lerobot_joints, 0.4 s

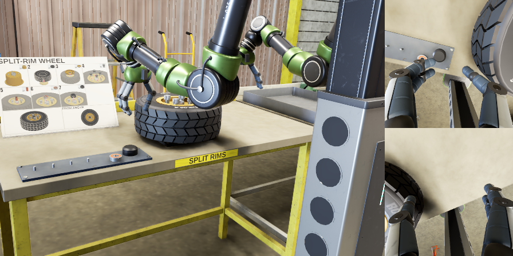R joints 3 13 104 34 -101 117, 554 -197 187, 1 -8 -100, -34 -94 7, 126, tips 0 -75 146, 12 74 147, -12 74 147. L joints 22 5 107 45 -112 93, 483 298 154, 7 -1 -100, 15 -99 2, 52, tips 0 35 145, 12 -33 146, -12 -34 147. Torso joints 768. Base. Camera -568 777 436, 80 -53 -29, -54 -84 5
{"right_j1.pos": 3.2, "right_j2.pos": 13.3, "right_j3.pos": 103.7, "right_j4.pos": 34.3, "right_j5.pos": -100.9, "right_j6.pos": 117.4, "right_grip.pos": 100, "right_thumb_x.pos": 0.0, "right_thumb_y.pos": -75.4, "right_thumb_z.pos": 145.6, "right_index_x.pos": 11.5, "right_index_y.pos": 74.1, "right_index_z.pos": 147.0, "right_middle_x.pos": -11.5, "right_middle_y.pos": 73.9, "right_middle_z.pos": 147.0, "left_j1.pos": 21.6, "left_j2.pos": 5.3, "left_j3.pos": 107.3, "left_j4.pos": 44.7, "left_j5.pos": -112.3, "left_j6.pos": 93.4, "left_grip.pos": 41, "left_thumb_x.pos": 0.0, "left_thumb_y.pos": 34.8, "left_thumb_z.pos": 145.2, "left_index_x.pos": 11.5, "left_index_y.pos": -33.4, "left_index_z.pos": 146.1, "left_middle_x.pos": -11.5, "left_middle_y.pos": -34.4, "left_middle_z.pos": 146.6, "t1.pos": 767.9, "forward.pos": 0.0, "left.pos": 0.0, "turn_left.pos": 0.0}

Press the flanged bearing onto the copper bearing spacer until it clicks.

{"right_j1.pos": 3.2, "right_j2.pos": 13.4, "right_j3.pos": 103.6, "right_j4.pos": 34.3, "right_j5.pos": -100.9, "right_j6.pos": 117.4, "right_grip.pos": 100, "right_thumb_x.pos": 0.0, "right_thumb_y.pos": -74.8, "right_thumb_z.pos": 146.3, "right_index_x.pos": 11.5, "right_index_y.pos": 74.0, "right_index_z.pos": 147.0, "right_middle_x.pos": -11.5, "right_middle_y.pos": 73.8, "right_middle_z.pos": 147.1, "left_j1.pos": 33.0, "left_j2.pos": 4.3, "left_j3.pos": 97.0, "left_j4.pos": 40.1, "left_j5.pos": -112.1, "left_j6.pos": 77.5, "left_grip.pos": 41, "left_thumb_x.pos": 0.0, "left_thumb_y.pos": 35.0, "left_thumb_z.pos": 145.3, "left_index_x.pos": 11.5, "left_index_y.pos": -32.9, "left_index_z.pos": 146.0, "left_middle_x.pos": -11.5, "left_middle_y.pos": -34.3, "left_middle_z.pos": 146.7, "t1.pos": 767.9, "forward.pos": 0.0, "left.pos": 0.2, "turn_left.pos": 0.0}
